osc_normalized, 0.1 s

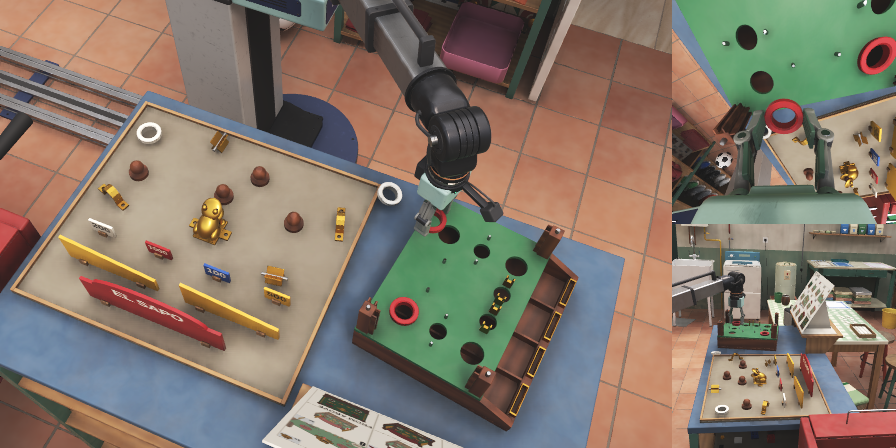R 531 -571 154, 0 -1 -100, -34 -94 1, 48. Base. Camera 562 -1203 1147, -16 48 -86, 93 37 4

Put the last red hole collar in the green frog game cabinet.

[0.035, 0.024, -0.065, 0.001, -0.002, -0.017, 0.24, 0.000, 0.000, 0.000]
